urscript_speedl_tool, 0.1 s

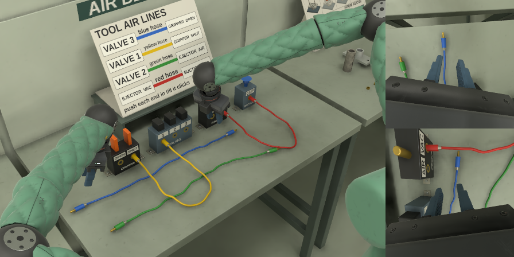R 68 934 1199, 14 95 28, 79 6 -61, 30. L -308 933 921, -31 95 -6, -35 -5 94, 30. Base. Camera 1038, 0 63 77, 100 1 0

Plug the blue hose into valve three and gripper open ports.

speedl(in_tool([0.062, 0.026, 0.046, -0.32, 0.03, 0.57]), a=5) # right
rq_move(185) # right
speedl(in_tool([0.074, -0.030, 0.049, 0.34, 0.00, -0.59]), a=5) # left
rq_move(185) # left
set_base([0.000, 0.000, 0.00])
